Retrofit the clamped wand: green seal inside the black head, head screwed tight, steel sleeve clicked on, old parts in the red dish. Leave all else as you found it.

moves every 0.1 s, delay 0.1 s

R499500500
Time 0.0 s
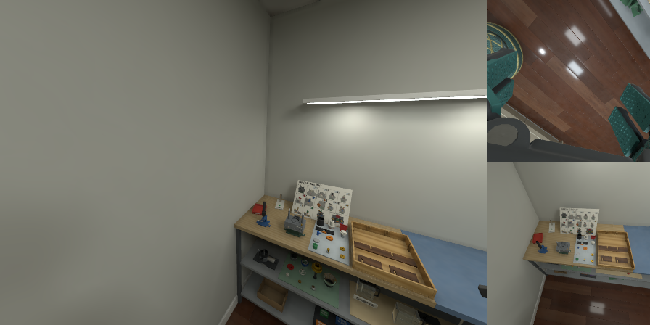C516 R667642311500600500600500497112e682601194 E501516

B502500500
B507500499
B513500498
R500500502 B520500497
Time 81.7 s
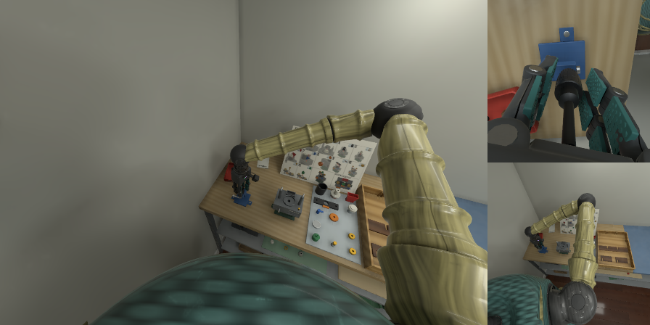C546 R500668366500600500432500426038e608560351 E503546

R500500499500500500462
hold
hold
hold
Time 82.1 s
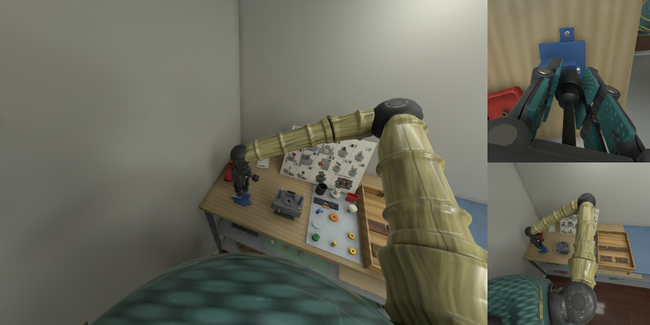C546 R500668366500600500432500426025e608560351 E503546

R500499500500502500500
R500499500500517500500e500501500
R500499500500537500500e500503500
R500499500500548500500e500503500
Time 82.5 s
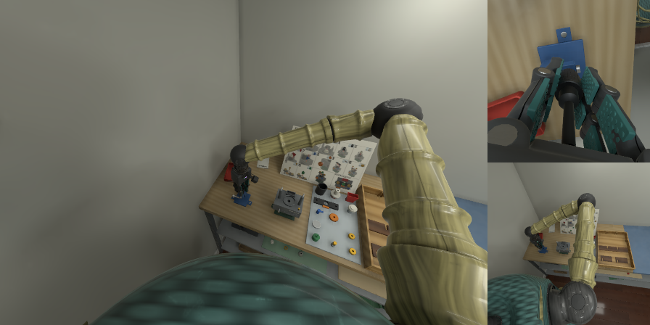C546 R500668366500600500415500448025e608561351 E503546

R500499500500551500500e500503500
R500499500500551500500e500503500
R500499500501551500500e500503500
R500499500501551500500e500504500
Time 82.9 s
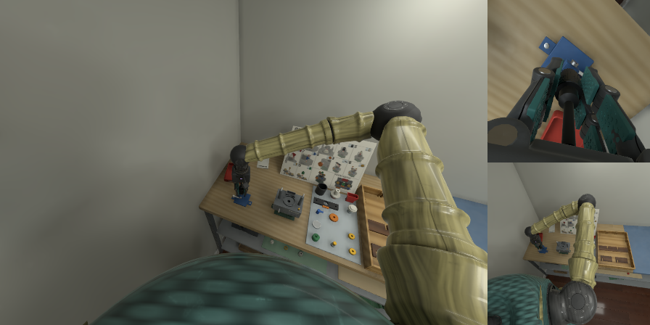C546 R500668366500600500402500522025e608563351 E503546

R500499500500551500500e500504500
R500499500500551500500e500503500
R500499500500551500500e502503499
R500499500500551500500e502503499
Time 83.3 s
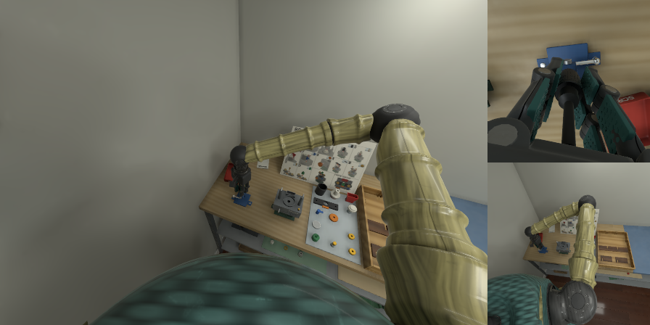C546 R500668366500600500445500584025e609564351 E503546

R500499500500552500500e500503500
R500499500500551500500e501503500
R500499500500551500500e500503500
R500499500500551500500e503506499
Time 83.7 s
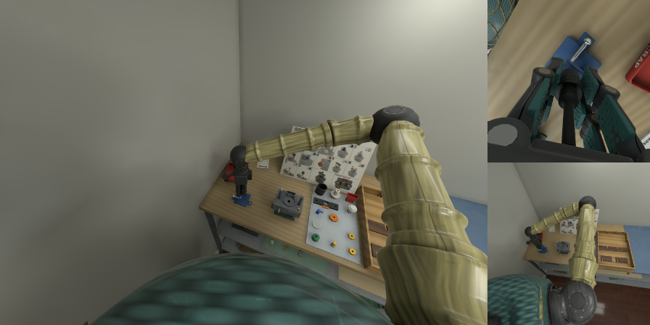C546 R500668366500600500519500598025e610566351 E503546

R500499499500551500500
R500499499500551500500e500503500
R500499499500551500500e503506499
R500499499500551500500e503507499
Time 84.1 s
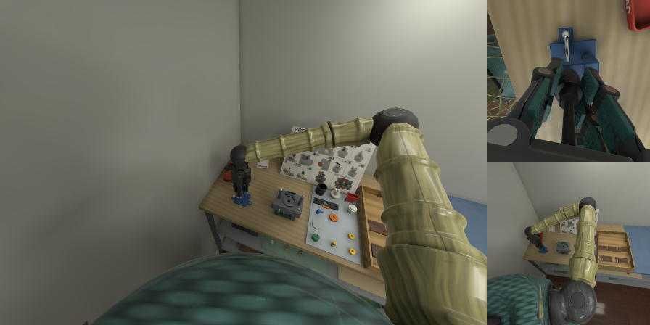C546 R500668366500600500582500557025e611568350 E503546

R500499499500551500500e500504500
R500499499500551500500e500503500
R500499499500551500500e502505499
R500499499500551500500e502507499
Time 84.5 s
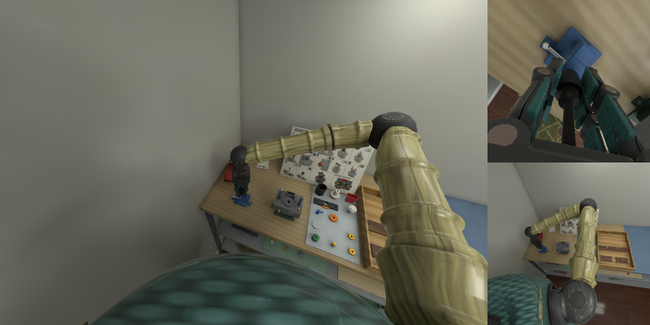C546 R500668366500600500599500483025e611570350 E503546

R500499499500551500500e502506499
R499499499500550500500e500505500
R499499499500537500500
R499499499500517500500
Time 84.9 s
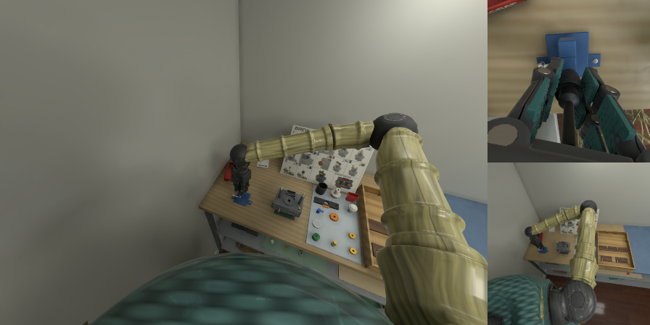C546 R500668366500600500569500427025e612572350 E503546

hold
hold
R500499499500500500513
hold
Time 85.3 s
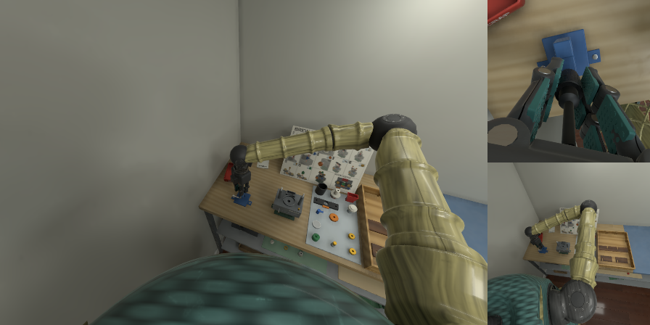C546 R500668366500600500562500422030e612572350 E503546

hold
hold
R499501500500495500500
R499500500500476500500e500500500
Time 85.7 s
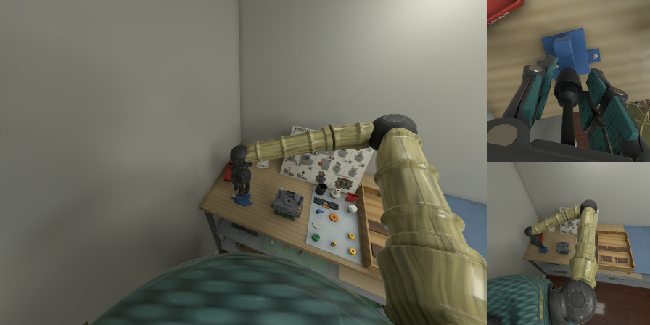C546 R500668366500600500564500423038e612572350 E503546

R500499500500458500500
R500499500500450500500e497494501
R500499500500448500500e497495501
R499501499500448500500e497496501
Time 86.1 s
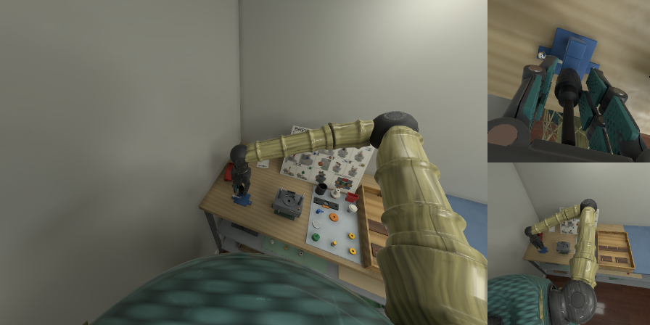C546 R500668366500600500596500473038e611571350 E503546

R499501499500449500500e497496501
R500499500500449500500e499495500
R500500500500448499500e497496501
R500500500500449499500e497496501
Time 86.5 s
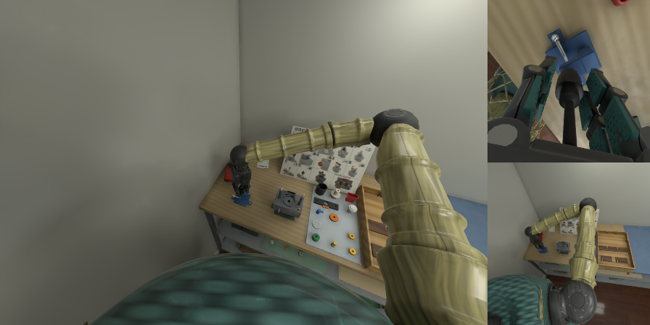C546 R500668366500600500582500557038e610567351 E503546

R500498501500449500500e500495500
R500501500500449500500
R500500500500449500500e497495501
R500499500500448500500e499497500
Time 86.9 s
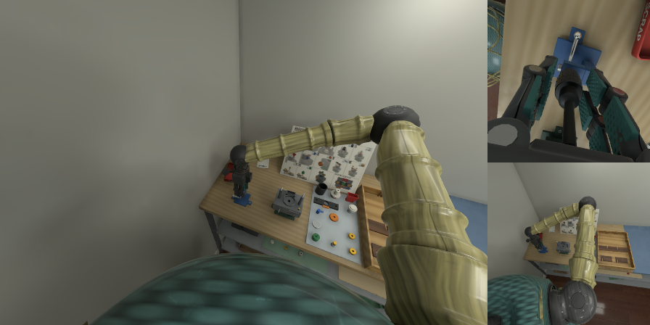C546 R500668366500600500519500598038e609566351 E503546

R500500500500448500500e499497500
R500500499500449500500e499497500
R500499500500449500500e499495500
R500500500500449500500e499496500
